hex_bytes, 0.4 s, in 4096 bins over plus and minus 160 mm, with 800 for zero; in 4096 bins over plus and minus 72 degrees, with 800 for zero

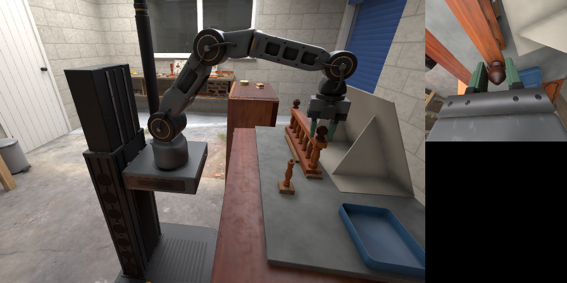R 324 235 535, 1 100 -1, 93 -2 -37, 36. Base. Camera 398, 0 44 90, 100 0 0

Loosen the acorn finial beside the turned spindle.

8008008008008017CBFFF800800800
